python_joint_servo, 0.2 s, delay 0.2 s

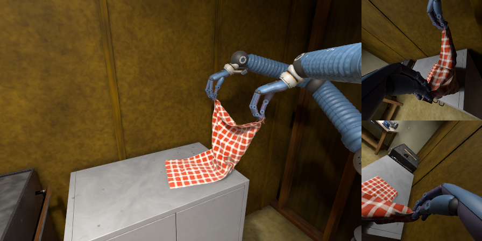R joints 28 116 -1 98 116 -58 1, 595 -669 1229, 16 1 -99, 98 11 16, 0, tips 14 32 144, 23 44 143, 6 46 142, -10 41 138. L joints 143 -8 -85 93 89 -84 91, 458 -394 1214, 13 -3 -99, -96 25 -14, 1, tips 14 -29 144, 24 -45 143, 5 -45 143, -10 -42 138. Torso joints 232. Camera 796 334 1455, -2 -94 -33, -100 2 -1
right.servo_j([0.488, 2.017, -0.011, 1.716, 2.033, -1.021, 0.013])
right.gripper.move(0.000)
right.move_thumb(0.014, 0.032, 0.144)
right.move_index(0.023, 0.044, 0.143)
right.move_middle(0.006, 0.046, 0.142)
right.move_ring(-0.010, 0.041, 0.138)
left.servo_j([2.502, -0.143, -1.488, 1.618, 1.548, -1.470, 1.581])
left.gripper.move(0.001)
left.move_thumb(0.014, -0.029, 0.144)
left.move_index(0.024, -0.045, 0.143)
left.move_middle(0.005, -0.045, 0.143)
left.move_ring(-0.010, -0.042, 0.138)
torso.move(0.232)

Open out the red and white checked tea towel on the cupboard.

right.servo_j([0.530, 2.057, -0.084, 1.708, 2.078, -0.993, -0.007])
right.move_thumb(0.015, 0.047, 0.143)
right.move_index(0.020, 0.035, 0.139)
right.move_middle(0.006, 0.042, 0.140)
right.move_ring(-0.010, 0.041, 0.137)
left.servo_j([2.503, -0.142, -1.488, 1.618, 1.548, -1.470, 1.580])
left.move_thumb(0.015, -0.045, 0.143)
left.move_index(0.022, -0.038, 0.139)
left.move_middle(0.005, -0.040, 0.140)
